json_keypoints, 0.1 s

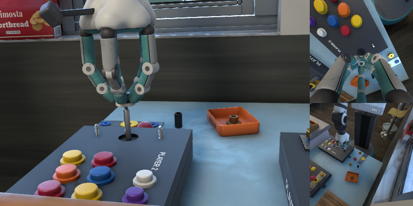R 563 -9 920, 0 0 -100, 22 98 0, 14, tips 0 -13 146, 14 -4 147, 9 13 147, -9 13 147, -15 -5 147. Base. Camera 619 -515 1050, -2 96 -28, 100 1 -5
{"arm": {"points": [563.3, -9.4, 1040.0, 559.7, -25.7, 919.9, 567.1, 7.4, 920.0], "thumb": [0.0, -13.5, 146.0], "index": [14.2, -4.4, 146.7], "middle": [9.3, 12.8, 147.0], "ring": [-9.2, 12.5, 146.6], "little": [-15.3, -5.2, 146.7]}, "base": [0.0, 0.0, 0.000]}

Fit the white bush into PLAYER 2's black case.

{"arm": {"points": [563.2, -9.5, 1033.1, 561.1, -19.0, 913.1, 565.5, 0.5, 913.2], "thumb": [0.0, -7.4, 142.6], "index": [4.0, -1.3, 140.8], "middle": [3.1, 3.8, 140.8], "ring": [-3.3, 4.4, 140.8], "little": [-5.3, -1.7, 140.8]}, "base": [-0.1, 0.0, 0.000]}
